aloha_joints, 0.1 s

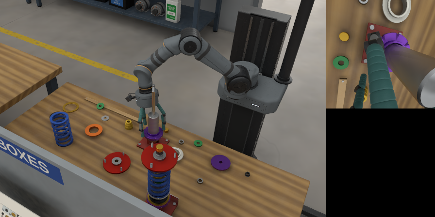R joints -5 66 44 93 1 59 125, 456 -288 74, 14 20 -97, 53 81 24, 108. Torso joints 665. Base. Camera 1413 295 1159, -67 -36 -65, -49 87 2
[-0.082, 1.149, 0.764, 1.622, 0.014, 1.031, 2.177, 0.84, 0.665, 0.000, 0.000, 0.000]

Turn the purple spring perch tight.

[-0.180, 1.280, 0.735, 1.676, 0.074, 0.951, 2.394, 0.81, 0.665, 0.000, 0.000, 0.000]
